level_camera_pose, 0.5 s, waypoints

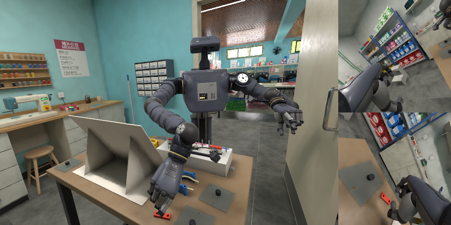R -43 373 372, -36 93 11, -29 0 -96, 14, tips 17 27 106, 17 68 108, 6 44 74, -10 40 67, -21 39 60. L 450 262 575, -7 89 -46, 12 47 88, 41, tips 15 -8 117, 15 -85 119, 6 -43 74, -10 -40 66, -21 -39 59. Base. Camera 415, -2 25 97, 100 7 0
R489593343464593511471500404014t500500500i500500500m500500500r500500500l500500500 L612566394493589454512547588041t500500500i500500500m500500500r500500500l500500500 B500500500

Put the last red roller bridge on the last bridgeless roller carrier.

R489604343464593510471500404014i499500500m500500499r500499499l500500499 L612566394493589454513547588041m500500499
